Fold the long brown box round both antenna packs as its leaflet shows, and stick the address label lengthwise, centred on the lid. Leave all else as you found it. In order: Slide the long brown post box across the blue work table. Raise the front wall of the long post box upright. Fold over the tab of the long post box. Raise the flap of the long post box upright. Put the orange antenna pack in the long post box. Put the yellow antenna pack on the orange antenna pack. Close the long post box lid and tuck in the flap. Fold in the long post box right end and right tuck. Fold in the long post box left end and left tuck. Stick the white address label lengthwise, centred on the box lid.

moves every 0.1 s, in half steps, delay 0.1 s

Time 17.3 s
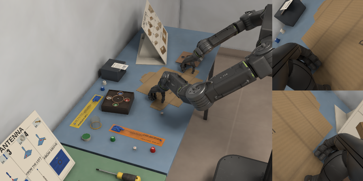C537 R572784674506600497410507543041t513513604i517566605m503566605r490566602l477568592e657711691 L525784607505600495570493429040t513487605i518435606m504434605r490434602l477432592e562716525

hold
hold
hold
R514500495 L515498493
R526500491502498499500i500499501 L529498488498498501500
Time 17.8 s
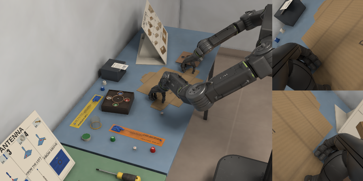C537 R572784674506600496410507543040t513513604i517566605m504566605r490566602l477568592e657711691 L525784607505600495570493429040t513487605i518435605m504434605r490434602l477432592e562716524

R535500486502496499500 L541500481
R537500487 L547500479500496500500
R536502488500494500500 L549500478500494500500e508506471
R533502487500494500500 L550500477499494498500
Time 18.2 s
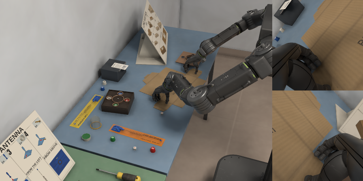C537 R577784672506600497409507542041t513513604i517566606m503566605r490566602l477568592e660710692 L530784605504600495571493430040t513487605i518434605m504434605r490434602l477432592e564718520

R532502489500492500500 L547500476499492498500i499500500
R527502487500492500500i501499499 L546500475499492498500
R526502488499490498500 L546500475500490500500
R522500486499488498500 L547500472500490500500
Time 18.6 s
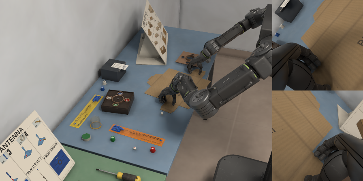C537 R582784671506600498408506538041t513513604i518566606m503566605r490566602l477568592e664708693 L539784601505600495574493433040t513487605i517434605m504434605r490434602l477432592e566719515

R517500487499488498500 L545500470500490500500
R515500486500490500500 L541500471500490500500
R510500490500492500500i499500500 L527500479i501500500
L514500489
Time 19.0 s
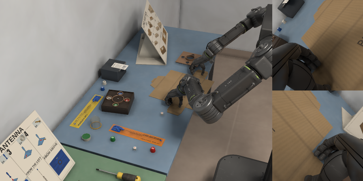C537 R585784669506600498405507531040t513513604i518565605m504566605r490566602l477568592e667707694 L546784596505600495578493438040t513487605i517434605m504434605r490434602l477432592e569721510

R503500498
Li500501500
hold
L503500498
R504500492i500499501 L509500488499498498500
